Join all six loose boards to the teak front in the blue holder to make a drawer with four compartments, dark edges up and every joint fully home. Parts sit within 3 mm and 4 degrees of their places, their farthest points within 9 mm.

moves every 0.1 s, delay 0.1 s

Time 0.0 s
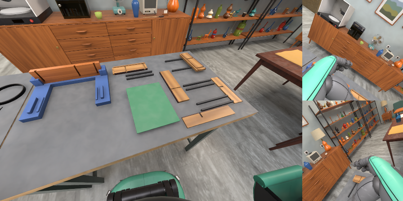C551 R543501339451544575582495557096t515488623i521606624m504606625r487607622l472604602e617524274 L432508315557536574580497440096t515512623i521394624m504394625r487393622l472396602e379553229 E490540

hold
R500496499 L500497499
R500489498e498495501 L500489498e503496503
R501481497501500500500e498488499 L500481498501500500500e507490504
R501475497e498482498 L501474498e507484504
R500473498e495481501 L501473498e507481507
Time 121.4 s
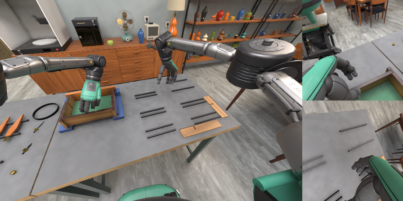C545 R520587379481592465567538564081t515499624i521595625m504595625r488596622l472595607e564527311 L423594332457590492474496596025t515474624i524433625m507433625r490460566l479461560e420525286 E490540

L500490500
L500478500
L500467499e500479497
Re500499500 L500461499e503474496
L501456500e510468495
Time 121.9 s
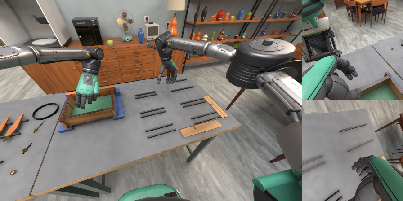C545 R520587379481592465567538564081t515499624i521595625m504595625r488596622l472595607e564527311 L423581332457590492474496596025t515474624i524433625m506433625r490460566l479461560e420517285 E490540

L501456500e517465495
L501460499e521466494
L501467498e518473494
L500481499501500501500e509485496
Le503495498
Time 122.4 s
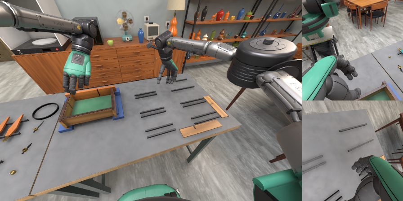C545 R520587379481592465567538564081t515499624i521595625m504595625r488596622l472595607e564527311 L423563332456590493474495596025t515474624i524433625m506433625r490460566l479461560e428502282 E490540

L499501500500500500500
hold
hold
hold
hold
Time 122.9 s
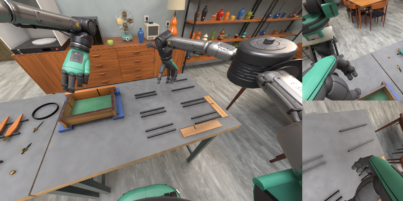C545 R520586379481592465567538564081t515499624i521595625m504595625r488596622l472595607e564527311 L423563332456590493474495596025t515474624i524433625m506433625r490460566l479461560e428501282 E490540

hold
hold
L502504500501500498500
L507511501502499495500
L512518502503497491500
L517524503505495488500
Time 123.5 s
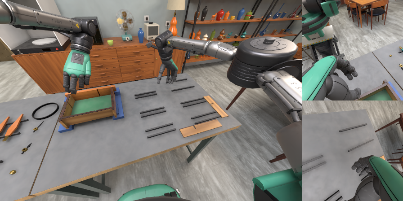C545 R520586379481592465567538564081t515499624i521595625m504595625r488596622l472595607e564527311 L426566332461592494472494596025t515474624i524433625m506433625r490460566l479461560e427503282 E490540

L522529505506493484500e483514500
L528531506507490480500e478518499
L535530507508486477500e476519498
L540526509508481475500e475520496
Re500501500 L543518512508477472500e472524494
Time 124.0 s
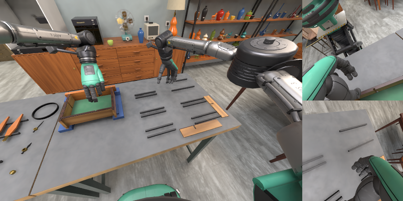C545 R520586379481592465567538564081t515499624i521595625m504595625r488596622l472595607e564526311 L442582335494600502452496588025t515474624i524433625m506433625r490460566l479461560e416512281 E490540

L543509517507472470500e469526490
L539496523505467468500e468528488
L530483529503463467500e466530483
L517473533500459466500e464532477
L504470532492456463500e465536473
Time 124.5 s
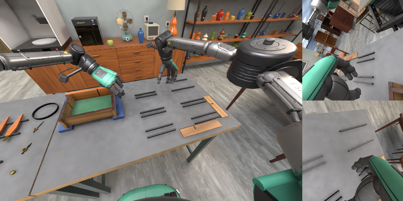C545 R520586379481592465567538564081t515499624i521595625m504595625r488596622l472595607e564527311 L464581348541588523416527547025t515474624i524433625m506433625r490460566l479461560e400527274 E490540

L493473525484457461500e467539468
L487480520479460460500e472540467
L484478522481462461500e479535470
L478474527487464468500e485528474
L469474528490465477500
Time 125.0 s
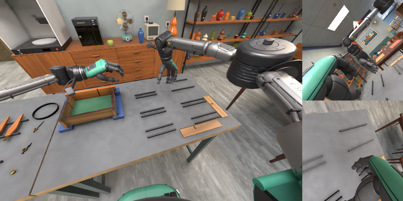C545 R520587379481592465567538564081t515499624i521595625m504595625r488596622l472595607e565527311 L461567363568560543448580472025t515474624i524433625m506433625r490460566l479461560e387545260 E490540

L461479524489466482500
L456486517487468485500
L454494509484471488500
L456501500481475490500
L460506491479478492500e492507478
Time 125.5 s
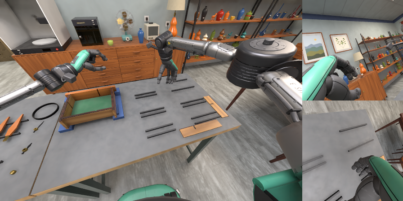C545 R520587379481592465567538564081t515499624i521595625m504595625r488596622l472595607e564527311 L438559373551557565498576435025t515474624i524433625m506433625r490460566l479461560e382551248 E490540

L466510484478482493500e493508478
L473515478478486495500e494505480
L478515473478488497500e494502481
L483514469478491498500e495500482
L488513467479494499500e495499483
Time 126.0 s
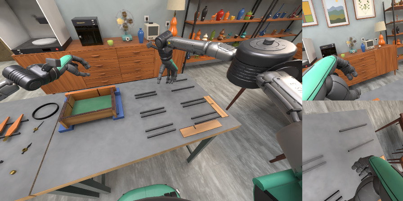C545 R520586379481592465567538564081t515499624i521595625m504595625r488596622l472595607e564527311 L422566362540576551527543414025t515474624i524433625m506433625r490460566l479461560e378553237 E490540

L492512466481496500500e496498485
L495512466482498501500e497498488
L497508468483500501500e497497490
L498506471485500501500e498497492
L499505475488501501500e498498492
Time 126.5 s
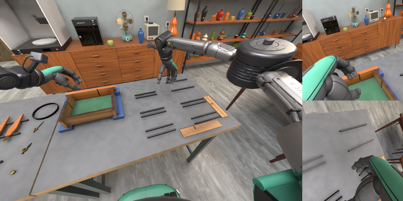C545 R520586379481592465567538564081t515499624i521595625m504595625r488596622l472595607e564527311 L418572343537589525532513406025t515474624i524433625m506433625r490460566l479461560e376552230 E490540

L500503479490501501500e499498495
L501503484492501501500e499499497
L500501490495501501500e499499497
L500501495e500500499
hold
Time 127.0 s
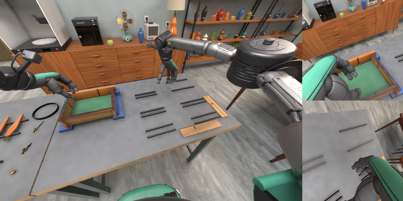C545 R520586379481592465567538564081t515499624i521595625m504595625r488596622l472595607e564527311 L418574333536593512531500405025t515474624i524433625m506433625r490460566l479461560e376551228 E490540

hold
R503501495500504499500t500503500i500497500m500497500r500498500l500498501
R506503491500508498500t500505500i500494500m500495500r500495500l501496501
R509505488500512497500t500505500m500495500
R510506485500515496500t500504500m500499500r500496500
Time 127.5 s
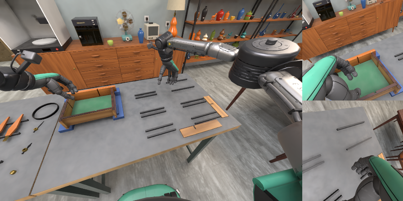C545 R522588376480592467572537558074t515502624i521591625m504592625r488592622l473592608e567527310 L418574333536593512531500405025t515474624i524433625m506433625r490460566l479461560e376551228 E490540

R511506483500516496500t500512500i500494500m500497500
R512506483500517496500t500501500i500500501m500498500l500498501e511498498
R512507482500517496500i500501500e510496498
R512507482500517496500e510499498
R511507482500517496500l500501500
